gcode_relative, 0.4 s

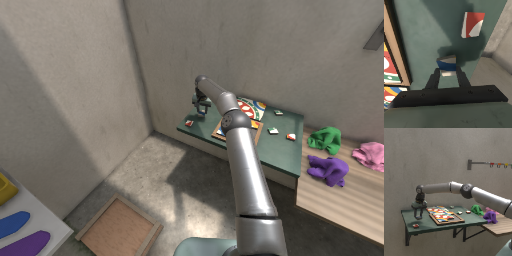R 796 129 55, 21 -5 -98, 23 97 0, 40. Camera 14 154 665, 72 4 -70, 5 -100 0

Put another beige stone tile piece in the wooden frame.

G91 G1 X-26.2 Y-85.1 Z12.4 A0.1 B-0.2 C-36.9 S34.7
